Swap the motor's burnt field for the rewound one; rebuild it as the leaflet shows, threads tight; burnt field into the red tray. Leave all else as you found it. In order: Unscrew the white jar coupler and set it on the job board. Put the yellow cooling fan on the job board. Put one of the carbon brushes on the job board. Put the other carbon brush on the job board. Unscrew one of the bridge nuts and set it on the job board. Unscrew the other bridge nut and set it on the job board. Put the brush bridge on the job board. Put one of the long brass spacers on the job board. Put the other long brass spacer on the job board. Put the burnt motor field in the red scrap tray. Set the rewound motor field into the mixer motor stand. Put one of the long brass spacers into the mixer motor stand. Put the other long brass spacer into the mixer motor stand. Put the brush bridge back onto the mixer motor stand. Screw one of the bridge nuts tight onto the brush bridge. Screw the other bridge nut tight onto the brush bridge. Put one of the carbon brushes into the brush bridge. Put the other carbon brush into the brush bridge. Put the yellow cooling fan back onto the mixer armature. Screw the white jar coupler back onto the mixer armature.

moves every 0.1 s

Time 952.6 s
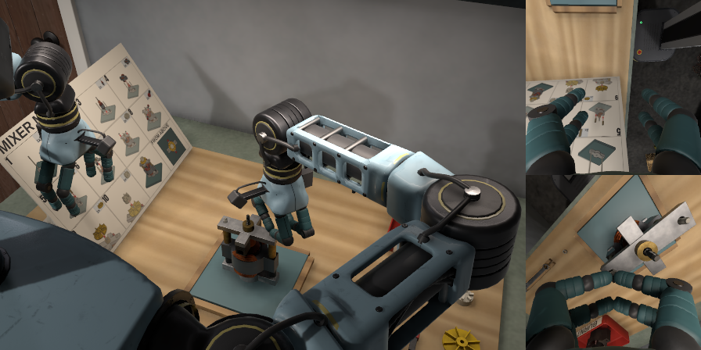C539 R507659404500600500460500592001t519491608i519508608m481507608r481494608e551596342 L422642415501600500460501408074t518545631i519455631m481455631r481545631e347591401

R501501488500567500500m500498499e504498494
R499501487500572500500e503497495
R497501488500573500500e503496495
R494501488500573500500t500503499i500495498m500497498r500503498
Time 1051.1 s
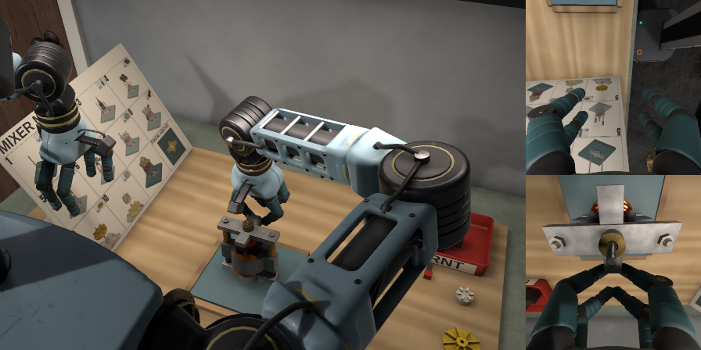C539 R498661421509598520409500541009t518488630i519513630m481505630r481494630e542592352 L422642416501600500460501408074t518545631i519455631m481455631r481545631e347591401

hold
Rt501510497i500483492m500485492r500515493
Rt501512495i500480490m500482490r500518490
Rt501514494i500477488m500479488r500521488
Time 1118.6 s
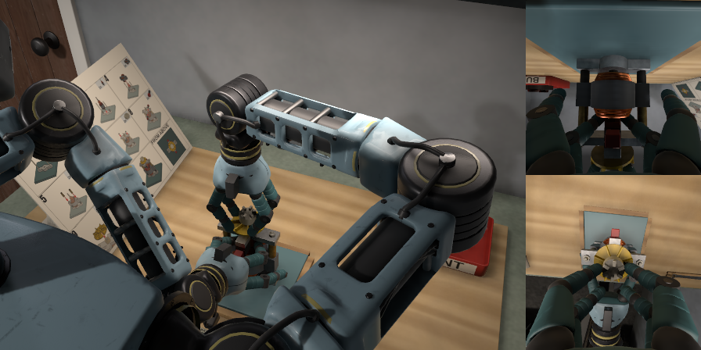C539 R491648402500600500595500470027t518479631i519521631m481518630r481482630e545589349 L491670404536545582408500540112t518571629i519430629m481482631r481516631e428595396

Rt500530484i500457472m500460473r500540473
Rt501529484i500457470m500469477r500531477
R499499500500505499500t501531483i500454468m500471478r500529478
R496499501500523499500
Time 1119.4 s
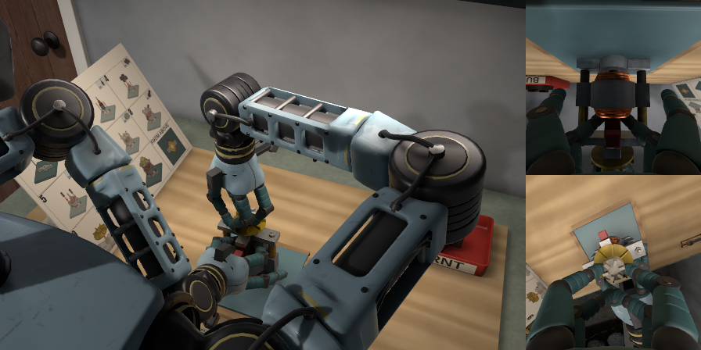C539 R489648404500600500561500421023t519481629i519520630m481505625r481495625e543587351 L491670404536545582408500540112t518571629i519430629m481482631r481516631e428595396

R495499510500570500500
R498499511500570500500
R500499511500570500500
R502499511501571500500
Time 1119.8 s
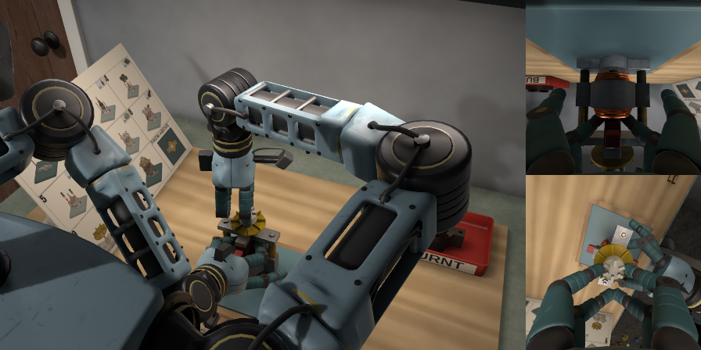C539 R488648407500600499495499400023t519481629i519520630m481505625r481495625e540585353 L491670404536545582408500540112t518571629i519430629m481482631r481516631e428595396

R504499510501571500500e495492502
R506500509500571500500
R508500507500569500500
R508500505500562500500
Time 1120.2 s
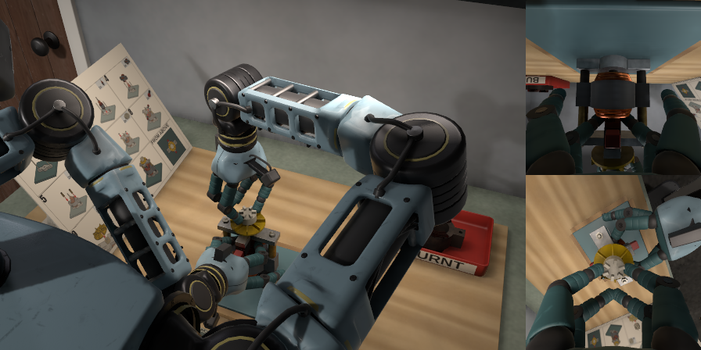C539 R490648411499600500417499444023t519481629i519520630m481505625r481495625e539583353 L491670404536545582408500540112t518571629i519430629m481482631r481516631e428595396

R508499503500554500500
R507499502500549500500
R507499501500546499500t499530485i501454467
R506499500500545499500
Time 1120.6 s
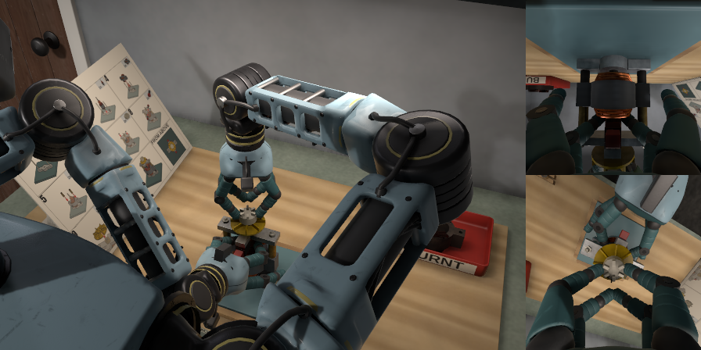C539 R492648411499600500400499501023t518481629i519520631m481505625r481495625e540582352 L491670404536545582408500540112t518571629i519430629m481483631r481517632e428595397

R506499499500543500500
R504499499500531500500
hold
hold
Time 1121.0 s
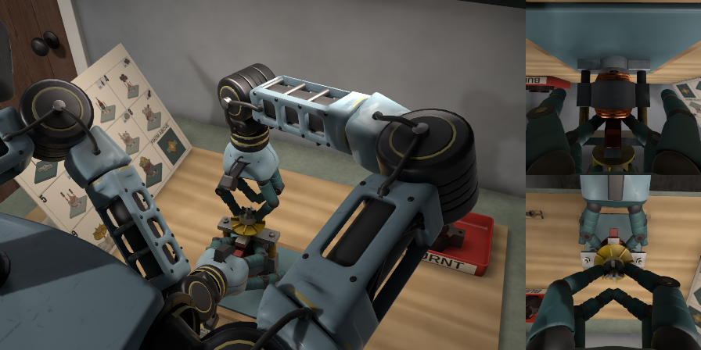C539 R494648411500600500408500539023t517481629i519520630m481505625r481495625e540581351 L491670403536545582409500540112t518571629i519430629m481484630r481518632e428595396

hold
hold
hold
Rt501516494i500473488m500484491r500516491
Rt500499500i500499500m500499500r500499500
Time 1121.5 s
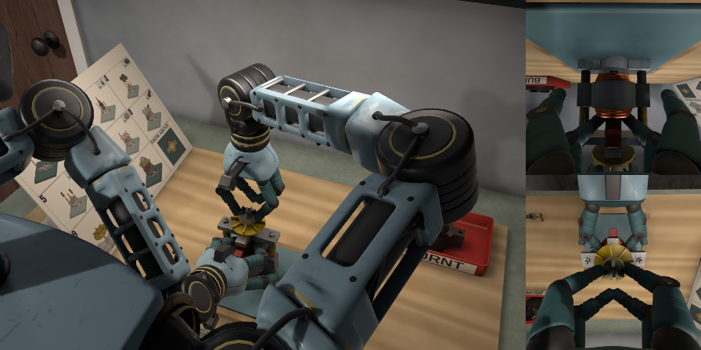C539 R494648411500600500408500540023t517481629i519520631m481505625r481495625e540581351 L491670403536545582409500541112t518571629i519430629m481484630r481518632e428595396

Rt500498500i500502500m500502500r500498500
Rt500496500i500504500m500504500r500496500
Rt500493500i500507500m500513502r500488502
Rt501491501i500507500m500516504r500485504
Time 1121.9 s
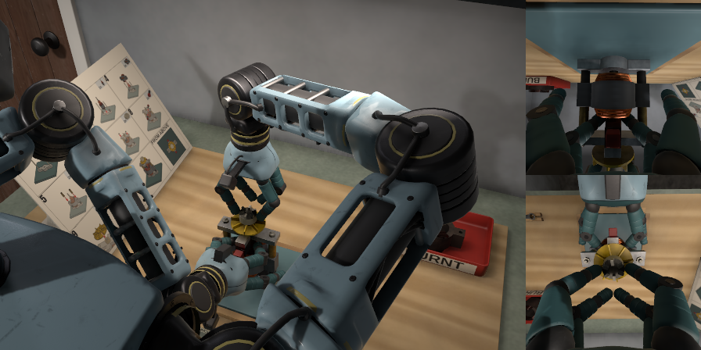C539 R494648411500600500408500540032t517476630i519524631m481510626r481490626e540581351 L491670403536545582408500540112t518571629i519430629m481483631r481517632e428595396

Rt501496501i500504500m500515504r500485504
Rm500511503r500489503
Rm500507502r500493502
hold
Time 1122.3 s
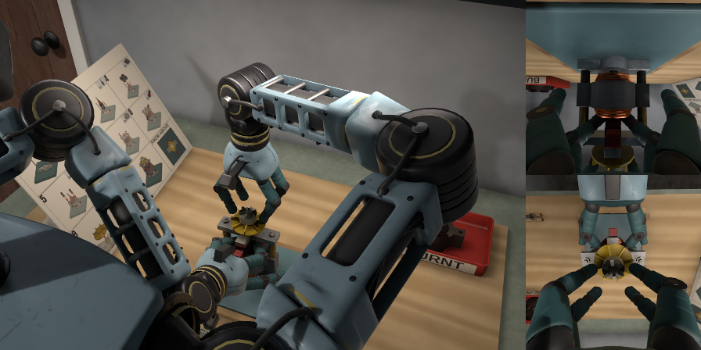C539 R494648411500600500408500540040t518472631i519528631m481525630r481475630e540581351 L491670403536545582408500540112t518571629i519430629m481483631r481517632e429595396

hold
Rm500502500r500498500 Lm500489500r500510500
Lm500489499r500511500
Lr500511499
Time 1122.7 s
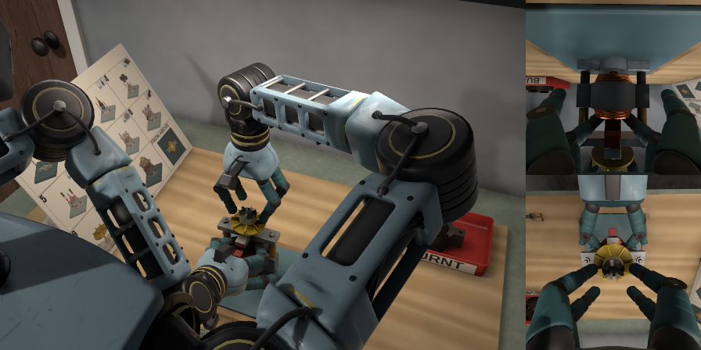C539 R494648411500600500408500540040t518472631i519528631m481528631r481472631e540581351 L491671403536545582408500540112t518571629i519430629m481478630r481523632e428596396

L499502501500500500500m500489499r500512499
Lm500495500r500502500
Lm500502501r500499502
L498499499m500506502r500495503
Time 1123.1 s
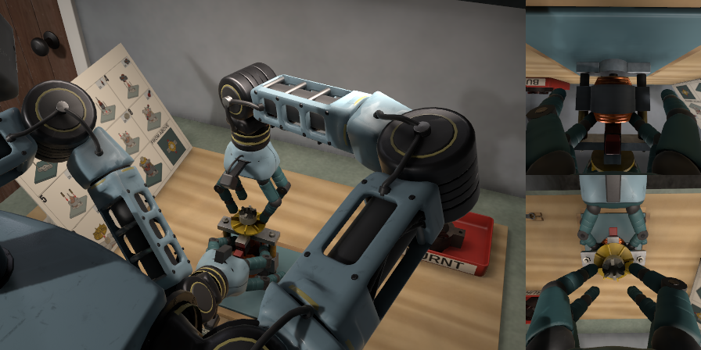C539 R494648411500600500408500540040t518472631i519528631m481528631r481472631e540581351 L491672404536545582408500540112t518571629i519430629m481472630r481527631e429596396

Lm500508502r500492502
Lm500504501r500495501
Lm500503500r500498499
Lm500504498r500499497
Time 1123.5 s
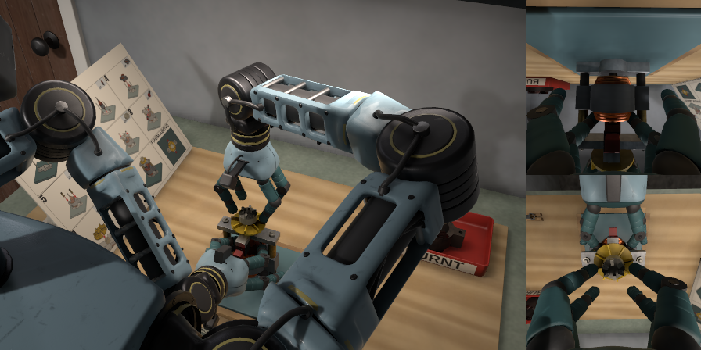C539 R494648411500600500408500540040t518472631i519528631m481528631r481472631e540581351 L491671403536545582408500540112t518571629i519430629m481475632r481524633e429596396

Lm500505497r500503497
Lm500504497r500503497
Lm500504497r500501497
Lr500498500
R499492499500499500500t500490500i500510500m500510500r500490500 L497497497m500504499
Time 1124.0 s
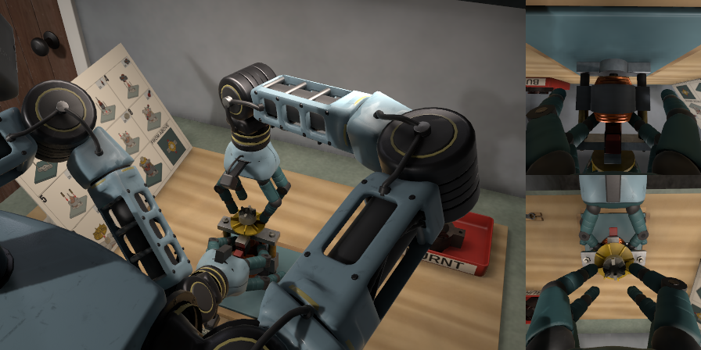C539 R494648411500600500408500540040t518472631i519528631m481528631r481472631e540581351 L491672404536545582408500540112t518571629i519430629m481476629r481526630e429596396

R499479499 L496492494m500503501r500498502
R507469491500491500500 L495487490m500503502
R519467477500477500500 L493483486m500500503
R533474462500462500500 L491479481m500498502
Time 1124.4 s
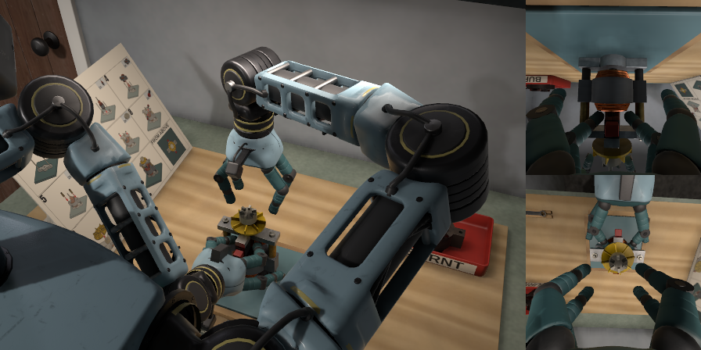C539 R496642410500600500406500535058t518463631i519537631m481537631r481463631e543578347 L490669402536545582408500540112t518571629i519430629m481479630r481524631e428594396

R544485450500451500500e538501449 L489477475m500497500
R550493443500445499500 L486475471499499500500
R552498440499441499500 L482474470497498498500e495492503
R552500440499440499500 L470475478488493494500e479490514
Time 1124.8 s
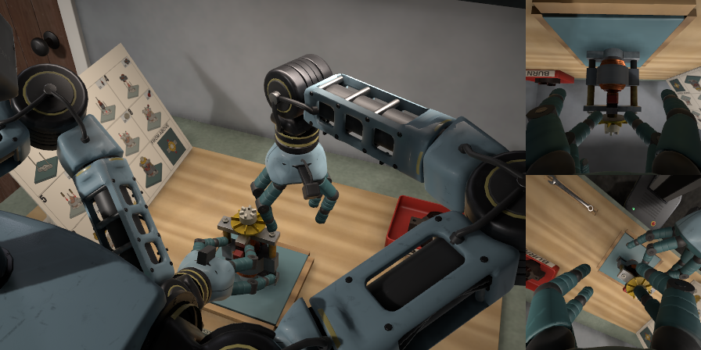C539 R513636391499600501404500471060t518462631i519538631m481538631r481462631e556580328 L485660392536547581408501540112t518571629i519430629m481476631r481524632e428590396

R552500441499440499500 L453477493475485487500e453483527
R549500444499443499500 L440479506465477482500
R544500449499448499500 L432481514460471481500
R532500461499461499500 L431481519459467482500
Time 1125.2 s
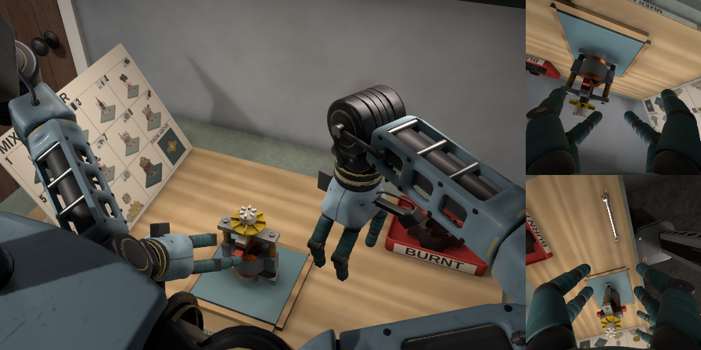C539 R530636372499600501442500418060t518462631i519538631m481538631r481462631e563589303 L468653392529567568405526514112t518571629i519430629m481476631r481524632e407585407

R519500476499477499500 L432482522459463485500
L434482527460460488500
L436483531461458491500
R500500499499499499500 L439483536463456495500
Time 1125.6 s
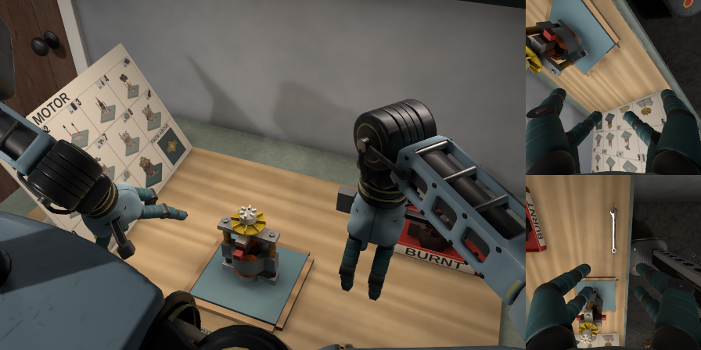C539 R535636367499600501460500408060t518462631i519538631m481538631r481462631e563593296 L445648400516590541416534459112t518571629i519430629m481476631r481524632e368588409

L441483539465455499500
L446484537469457502500
L453486533474462504500
L466490524481472504500
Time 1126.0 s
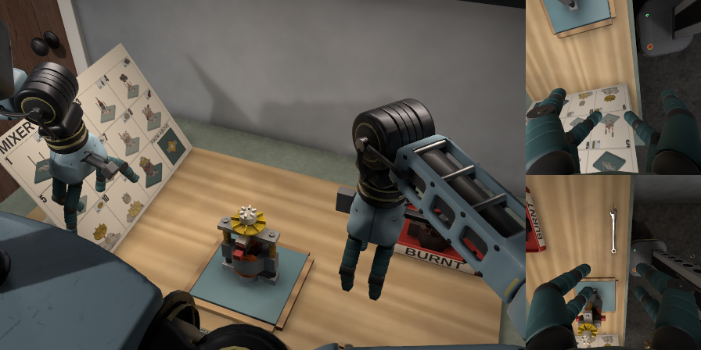C539 R535637367500600500460500408060t518462631i519538631m481538631r481462631e563593296 L429643411505599513443513419112t518571629i519430629m481476631r481524632e349591402

L480494514489484503500
hold
hold
L499500500500499501500
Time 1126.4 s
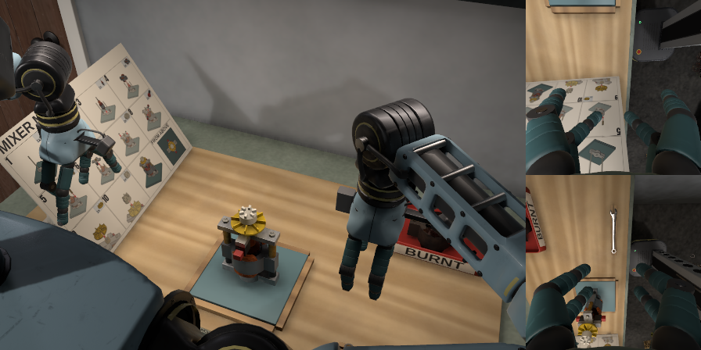C539 R535637367500600500460500408060t518462631i519538631m481538631r481462631e563592296 L422641415500600500459500409112t518571629i519430629m481476631r481524632e347591401

hold
hold
hold
hold
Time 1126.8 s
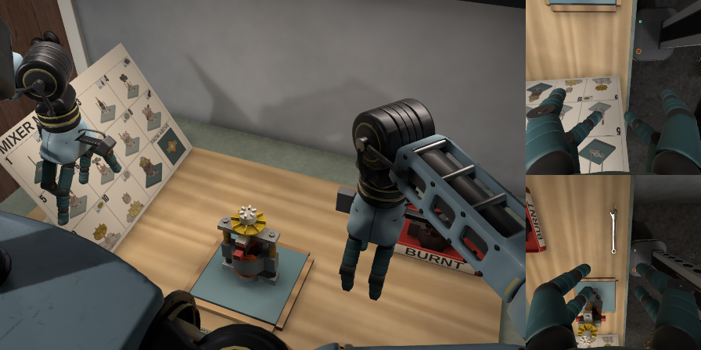C539 R535637367500600500460500408060t518462631i519538631m481538631r481462631e563592296 L422642416500600500460500408112t518571629i519430629m481476631r481524632e347591401

hold
hold
L500500499
hold
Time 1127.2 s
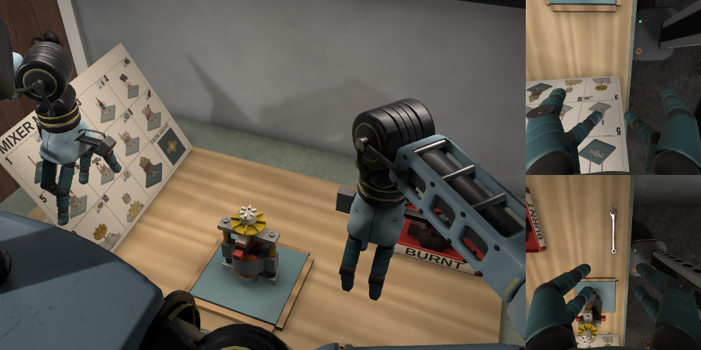C539 R535637367500600500460500408060t518462631i519538631m481538631r481462631e563592296 L422642415500600500460500408112t518571629i519430629m481476631r481524632e347591401

hold
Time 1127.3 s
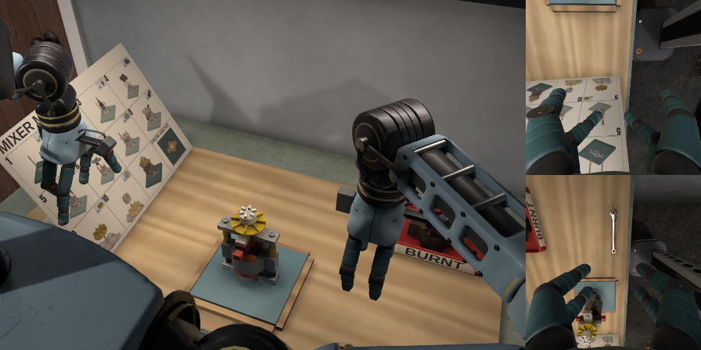C539 R535637367500600500460500408060t518462631i519538631m481538631r481462631e563592296 L422642416500600500460500408112t518571629i519430629m481476631r481524632e347591401

hold
hold
hold
hold
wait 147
done
